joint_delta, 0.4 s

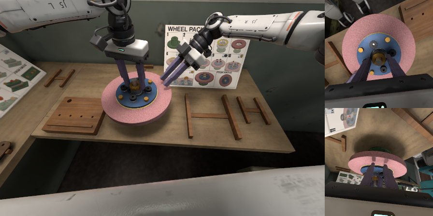R joints 100 29 -114 66 -28 68 94, 535 -56 145, -18 68 -71, -97 -26 0, 30. L joints 105 19 -99 81 -75 89 38, 501 69 163, 0 0 -100, 39 92 0, 56. Torso joints 385. Base. Head -5 54. Camera 143 -7 484, 58 -6 -81, -9 -100 0

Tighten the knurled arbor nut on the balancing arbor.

L503500495500505497598482 B500500500 E500500
